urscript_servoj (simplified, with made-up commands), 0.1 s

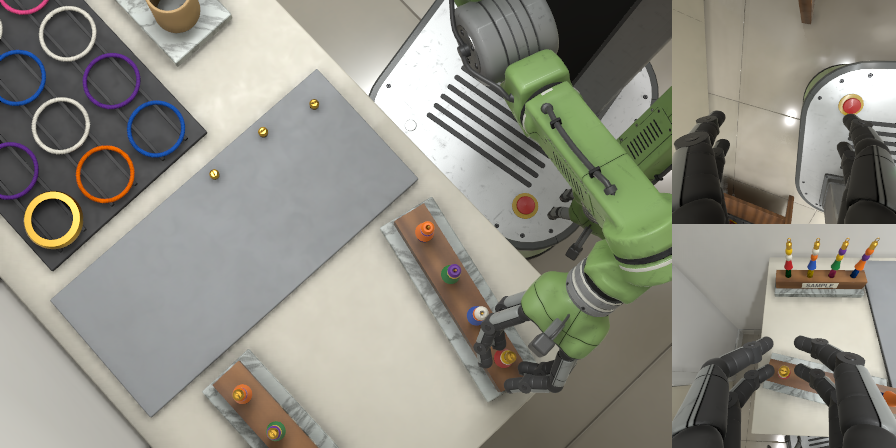R joints -61 7 51 65 96 128 -82, 463 181 933, 63 -9 -77, -14 -99 0, 22, tips 18 -19 146, 18 19 147, -18 20 147, -18 -20 147. L joints -8 -26 6 59 150 50 -81, 140 240 392, -2 20 -98, 0 -98 -20, 126, tips 18 74 147, 18 -74 147, -18 -74 147, -18 74 147. Torso joints 635. Base. Camera 589 38 2146, -11 -9 -99, -59 81 0
right: servoj([-1.0620, 0.1198, 0.8832, 1.1308, 1.6804, 2.2398, -1.4271])
right: rq_move(210)
right: set_thumb([0.018, -0.019, 0.146])
right: set_index([0.018, 0.019, 0.147])
right: set_middle([-0.018, 0.020, 0.147])
right: set_ring([-0.018, -0.020, 0.147])
left: servoj([-0.1479, -0.4518, 0.0997, 1.0245, 2.6150, 0.8661, -1.4193])
left: rq_move(0)
left: set_thumb([0.018, 0.074, 0.147])
left: set_index([0.018, -0.074, 0.147])
left: set_middle([-0.018, -0.074, 0.147])
left: set_ring([-0.018, 0.074, 0.147])
set_torso([0.635])
set_base([0.000, 0.000, 0.0000])

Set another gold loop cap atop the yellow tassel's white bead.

right: servoj([-1.0331, 0.0595, 0.9971, 1.1534, 1.6116, 2.3340, -1.5454])
right: set_thumb([0.018, -0.019, 0.147])
right: set_middle([-0.018, 0.019, 0.147])
right: set_ring([-0.018, -0.019, 0.147])
left: servoj([-0.1533, -0.4524, 0.1001, 1.0255, 2.6144, 0.8684, -1.4147])
set_base([0.000, 0.000, -0.0001])
